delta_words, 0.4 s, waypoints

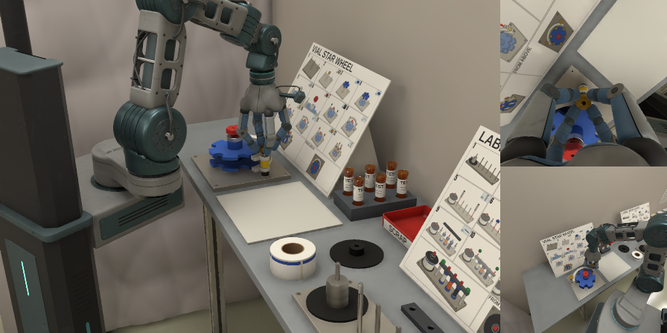R 14 595 1495, 0 100 0, -96 0 -26, 23, tips 0 -21 157, 21 0 157, 0 21 157, -21 0 157. Base. Camera 687, -1 40 92, 100 4 0

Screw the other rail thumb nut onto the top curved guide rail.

R down 3 close 15t500510495i484499492m500483491r517499492
